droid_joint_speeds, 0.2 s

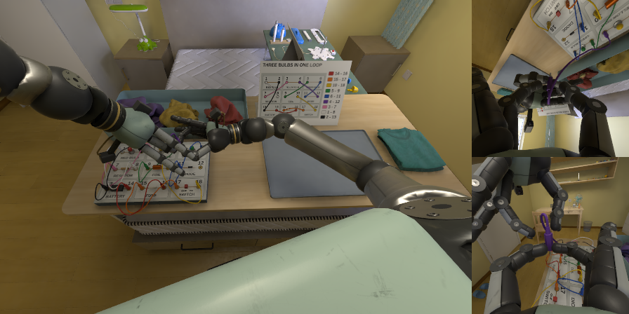R joints 30 42 -40 110 -37 24 138, 490 26 285, 7 100 0, 100 -7 1, 5, tips 0 -13 129, 23 87 142, 0 9 130, -23 82 143. L joints 109 45 -94 125 -61 8 19, 480 45 314, 19 -46 -87, 92 39 0, 28, tips 0 24 145, 23 -102 129, 0 -22 147, -23 -100 131. Torso joints 769. Base. Head -19 54. Camera 123 -23 686, 55 -19 -81, -32 -95 0

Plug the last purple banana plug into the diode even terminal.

[0.00, 0.00, 0.00, 0.01, 0.00, -0.01, 0.00, 1.00, 0.000, 0.000, 0.000, 0.000, 0.000, 0.000, 0.000, 0.000, 0.000, 0.000, 0.000, 0.000, -0.01, -0.09, 0.02, 0.06, 0.00, -0.18, 0.31, 0.78, 0.000, 0.000, 0.000, 0.000, 0.000, 0.000, 0.000, 0.000, 0.000, 0.000, 0.000, 0.000, 0.000, 0.000, 0.000, 0.00, 0.00, 0.00]
